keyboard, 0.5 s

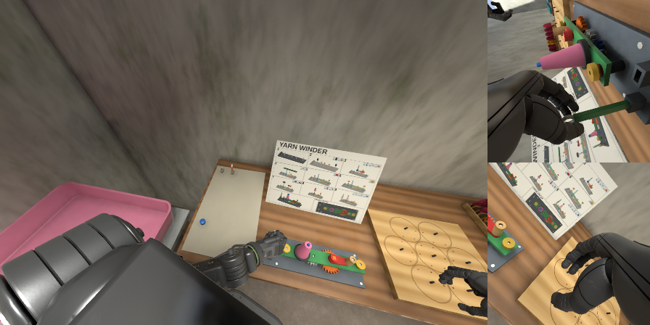R 494 486 46, 0 100 1, 7 -1 100, 33, tips 12 16 104, 20 62 105, 5 62 105, -9 34 55, -18 33 50. L 106 592 217, 22 54 81, -98 9 20, 15, tips 13 -25 105, 19 -52 106, 6 -53 105, -9 -33 55, -18 -33 48. Base. Camera 699, 0 72 70, 100 0 0

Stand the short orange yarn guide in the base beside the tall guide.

L> a43 r18 w93 i1 j1 z4 thumb 0 2 0 index 0 -3 0 middle 0 -2 1 little 0 0 3
